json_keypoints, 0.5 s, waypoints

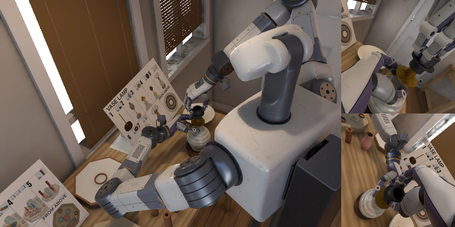R 449 -96 250, 0 0 -100, 48 88 0, 31, tips 13 23 124, 24 69 125, 6 69 125, -10 42 56, -22 42 51. L 453 -93 157, -60 -73 -31, -77 63 0, 36, tips 15 -20 124, 24 -69 125, 7 -73 125, -10 -42 56, -22 -42 51. Base. Camera -247 485 1066, 62 -40 -67, -61 -79 -9
{"right": {"points": [448.2, -96.3, 369.8, 436.6, -118.3, 249.7, 461.0, -73.7, 249.9], "thumb": [13.2, 23.0, 124.1], "index": [23.8, 69.0, 125.1], "middle": [6.3, 68.8, 124.7], "ring": [-10.4, 41.8, 56.0], "little": [-21.9, 41.5, 50.9]}, "left": {"points": [524.7, -4.7, 195.0, 431.1, -75.2, 157.2, 474.1, -110.5, 157.3], "thumb": [14.6, -20.4, 124.2], "index": [23.9, -69.4, 125.5], "middle": [6.7, -72.7, 125.5], "ring": [-9.8, -42.5, 55.9], "little": [-22.1, -41.9, 50.5]}, "base": [0.0, 0.0, 0.000]}

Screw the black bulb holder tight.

{"right": {"points": [448.4, -94.3, 368.8, 433.7, -105.5, 248.8, 463.3, -85.2, 248.7], "thumb": [17.4, 47.4, 117.1], "index": [22.5, 59.2, 122.8], "middle": [5.9, 58.6, 121.4], "ring": [-10.6, 42.0, 55.8], "little": [-21.4, 41.5, 50.8]}, "left": {"points": [525.5, -4.6, 194.9, 437.4, -79.7, 157.1, 469.4, -105.9, 157.2], "thumb": [16.7, -45.2, 118.3], "index": [21.8, -56.8, 122.7], "middle": [5.7, -59.5, 121.5], "ring": [-10.0, -41.9, 56.3], "little": [-21.5, -41.0, 51.0]}, "base": [-0.2, 0.3, 0.001]}
